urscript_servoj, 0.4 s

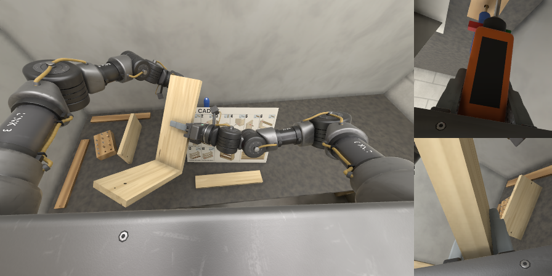R joints 59 24 -102 117 21 -28 -80, 465 104 312, 45 88 -14, 56 -40 -73, 18. L joints 83 18 -106 56 -27 31 66, 708 51 250, 17 -74 -65, 98 22 0, 42. Torso joints 863. Base. Camera 120 -2 764, 53 -2 -85, -3 -100 0
servoj([1.0323, 0.4153, -1.7880, 2.0348, 0.3745, -0.4967, -1.3931]) # right
rq_move(214) # right
servoj([1.4427, 0.3145, -1.8426, 0.9750, -0.4650, 0.5371, 1.1605]) # left
rq_move(158) # left
set_torso([0.863])
set_base([0.000, 0.000, 0.0000])

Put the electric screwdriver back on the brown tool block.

servoj([0.9376, 0.2446, -1.8731, 1.7850, 0.5838, -0.3894, -1.9490]) # right
rq_move(254) # right
servoj([1.4433, 0.3180, -1.8414, 0.9836, -0.4647, 0.5323, 1.1614]) # left
rq_move(181) # left
set_torso([0.864])
set_base([0.000, 0.000, -0.0001])
